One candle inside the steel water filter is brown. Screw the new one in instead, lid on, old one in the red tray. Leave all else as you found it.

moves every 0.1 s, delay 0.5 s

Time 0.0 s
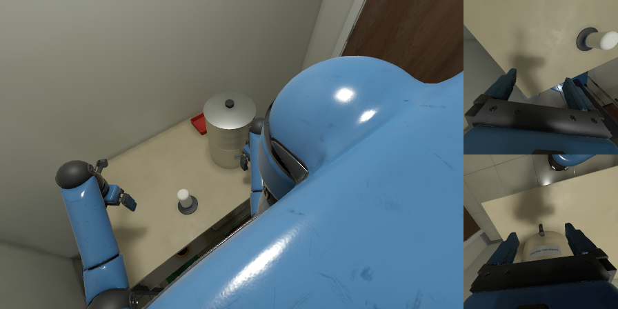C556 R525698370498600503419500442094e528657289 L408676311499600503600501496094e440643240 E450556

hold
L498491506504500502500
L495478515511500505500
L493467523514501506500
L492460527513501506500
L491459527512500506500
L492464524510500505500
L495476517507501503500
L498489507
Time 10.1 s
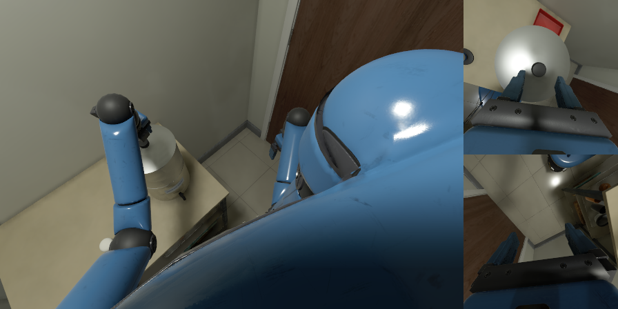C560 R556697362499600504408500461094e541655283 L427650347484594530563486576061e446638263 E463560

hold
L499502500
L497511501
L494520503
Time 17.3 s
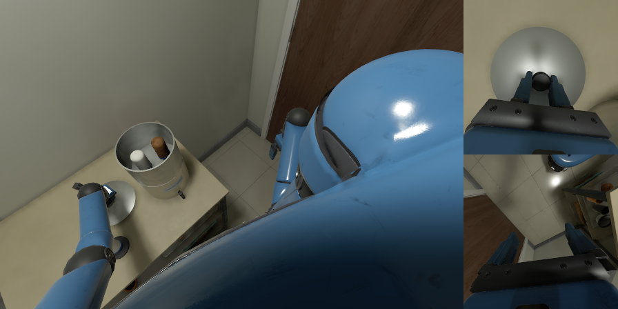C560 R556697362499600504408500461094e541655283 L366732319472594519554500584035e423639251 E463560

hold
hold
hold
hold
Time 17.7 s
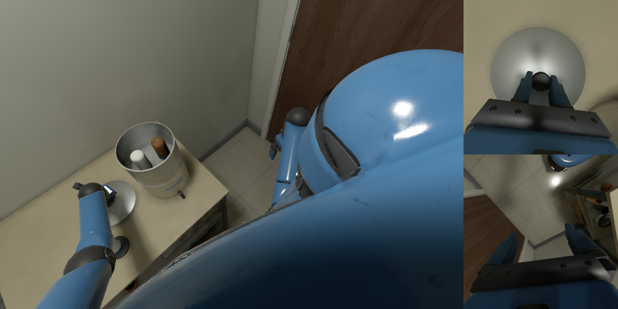C560 R556697362499600504408500461094e541655284 L366733319472594519554500584035e423639251 E463560

hold
hold
L500499499
hold
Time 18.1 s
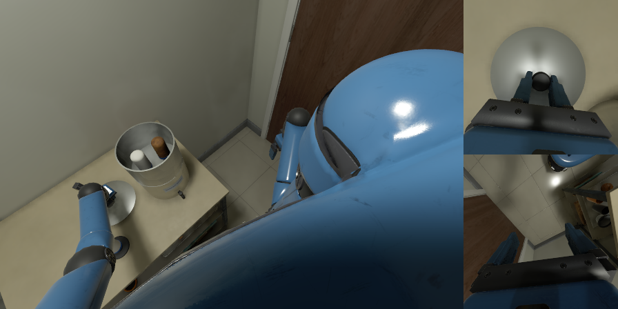C560 R556697362499600504408500461094e541655283 L366733319472594519554500584044e423639251 E463560

hold
hold
R482491501506509500500 L503488498
R463483503513519501496 L507475495501498500500
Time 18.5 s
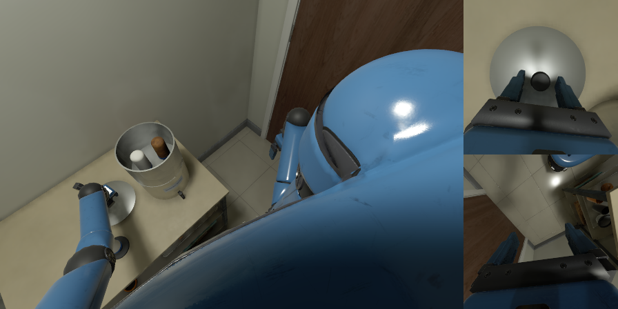C560 R556697362499600504408500461094e541655283 L366733319472594519554500584062e423640251 E463560

R453479503519523505500 L510474489504487497500
R450477503521524509492 L512478484508475493504
R448476502514524512500 L514479481511467492500
R447477501506524514490 L515479479512463491509
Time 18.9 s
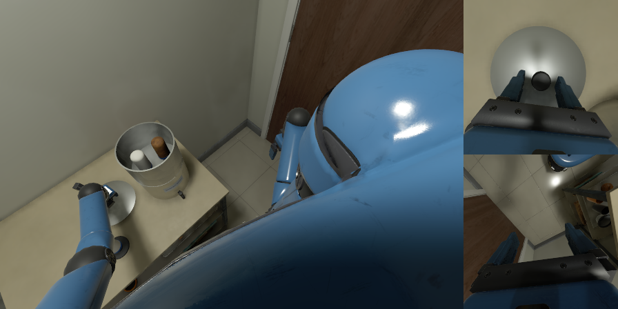C560 R553696362499600507406502467094e540656281 L366731318472594519554500584062e425641248 E463560

R448478502501524516500 L516480479512462490500
R448478502499524516495 L516480478512462490504
R447477500497524516500 L515481476512462490500
R447476499496524516495 L514482474512462490504
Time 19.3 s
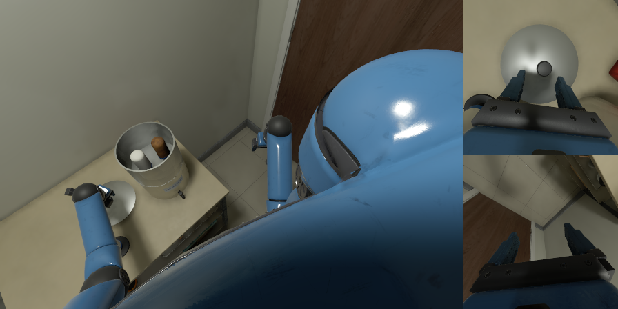C560 R531686364496594533400495503086e539656269 L372720313473594520523486596066e433649238 E463560

R447476499495524516500 L514484472511462489500
R447476500494525516496 L513486471510462489500
R447477500492526516500 L509489470509462489500
R447478500491527516500 L507491470508462489500
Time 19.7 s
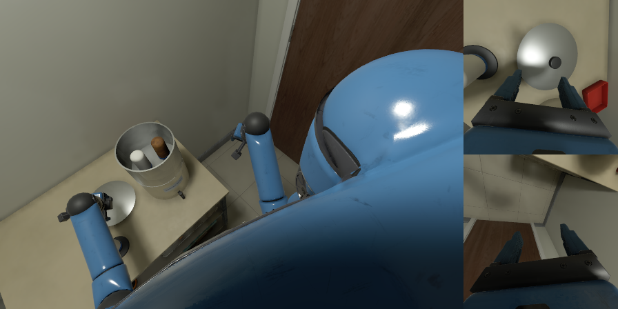C560 R508676363487593535412473539076e539656273 L379711302474594523465469588075e441653224 E463560

R447479500491527515500 L505492470508461489500
R447481499490527513500 L503494469507462489500
R446484498488528512500 L502495469507462490500
R446488497487529511500 L500495472507465492500
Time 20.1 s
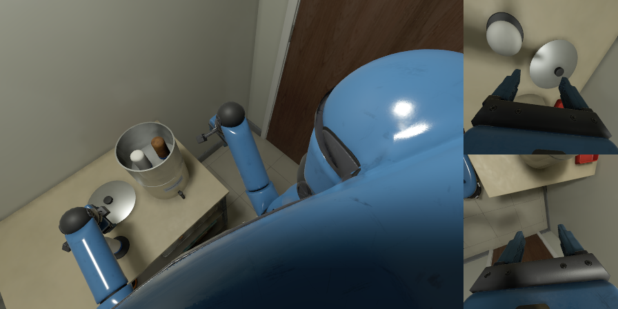C560 R485666363479592533442461571067e532655286 L384704290476594524418467547079e449656215 E463560

R446495495485530508500 L500497483504479495500
R447501494484530505500 L500499495501493498500
R453505494487527503500
R462508495490523503500
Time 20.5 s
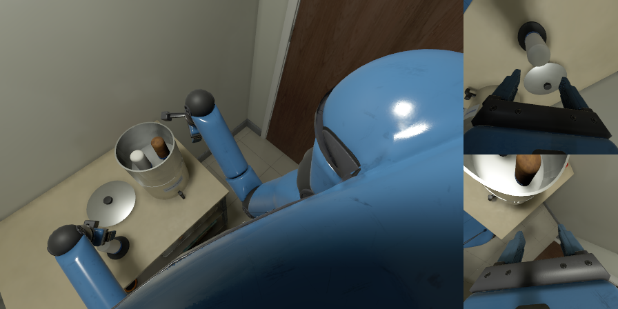C560 R461658362474592529485467593067e519651297 L386701276478595521403480488079e455656207 E463560

R479505496495514502500
R494501498
R501500500500500501500
R502500500
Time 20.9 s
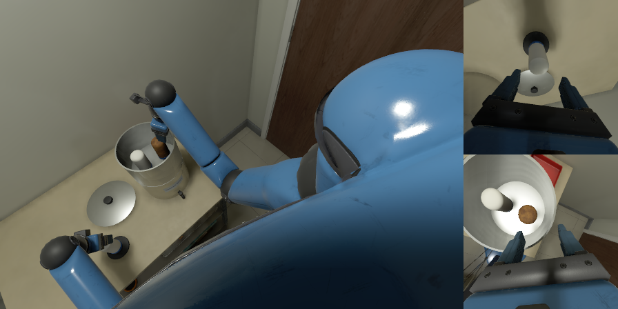C560 R438658359478596519530488595067e504643304 L386701272478595521406485469079e457656206 E463560

L500501500499500499500
L500506500495500495500
L500512500490500490497
L500516500489500488500
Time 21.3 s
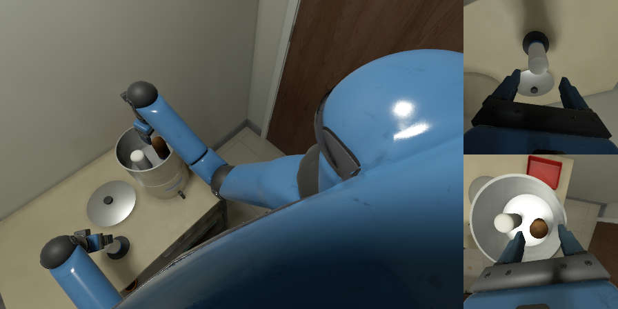C560 R433659358479596517542493590067e500641305 L386701272478595521406485469079e457656206 E463560

L500519500489500489500
L501521500492500492500
L501522500496500496500
L501523499498500498500
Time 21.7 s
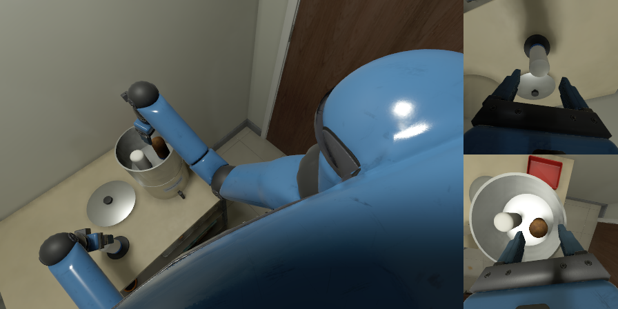C560 R433659358478596517542493591067e500642305 L386704272486598513405490470079e452656210 E463560

L500521499
L500513499
L500504500500500500500
hold
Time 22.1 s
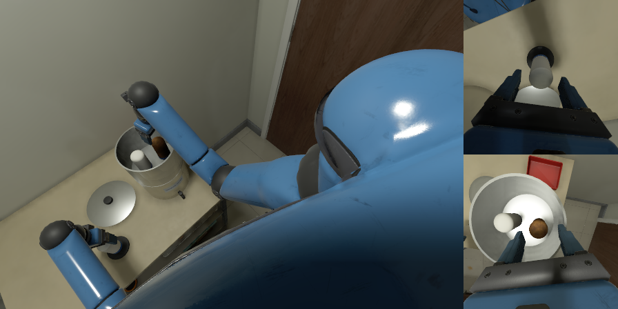C560 R433659358478596517542493591067e501642305 L387713272498600501404499471076e446655216 E463560

L500499500500500500462
hold
hold
hold
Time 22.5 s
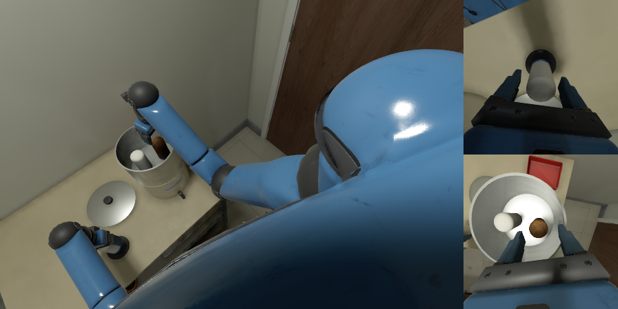C560 R433659358478596517542493591067e501642305 L387719272499600500404500471076e445655217 E463560

hold
hold
hold
hold
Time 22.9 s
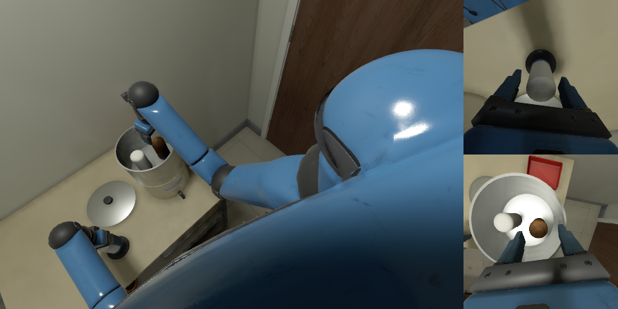C560 R433659358478596517542493591067e500642305 L386719272499600500404500471076e445655217 E463560

hold
hold
R499508499496501495500 L500490500
R498517498492501490500 L500481501
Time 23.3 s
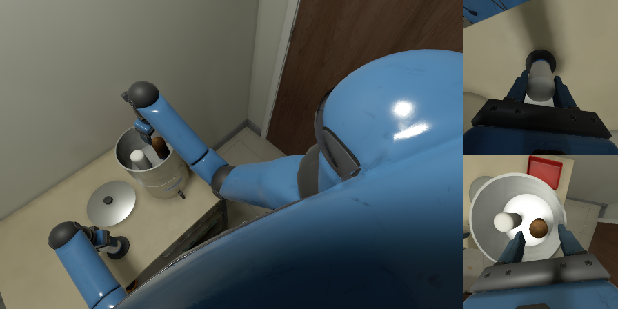C560 R433659358478596517542493591067e501642305 L386719272499600500404500471049e445655217 E463560

R498522498491501489500 L500478504504501504500
R498523498492501490500 L501479508508502508500
R499522499494500493500 L504482512510504510500
R501521499497500496500 L506485515511505511500
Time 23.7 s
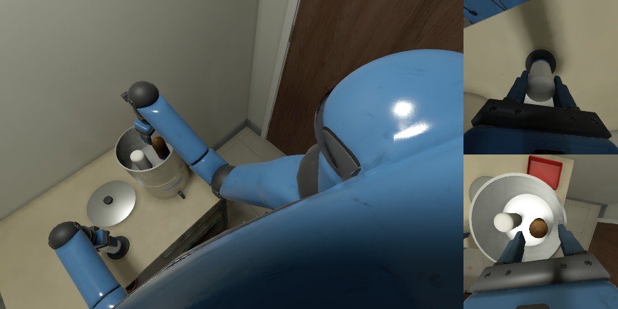C560 R433661358481597515542494590067e499641306 L386717272499600500404500471049e445655217 E463560

R502521499498500497500 L508488518512505511500
R501519499498500498500 L509491518511505510500
R500511500498500499500 L506495511507504506500
L501498504
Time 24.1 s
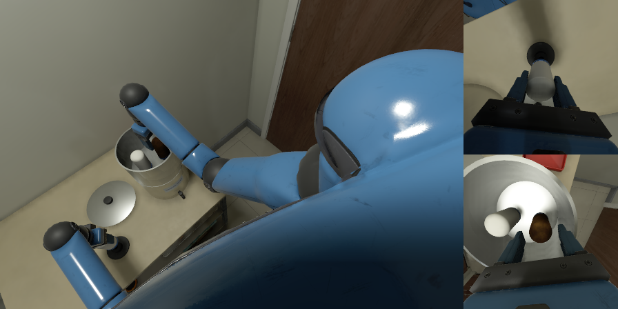C560 R432671357496600503542499591067e495636309 L387709275489599510404492474049e450656212 E463560

hold
R500500500501500500471
hold
hold
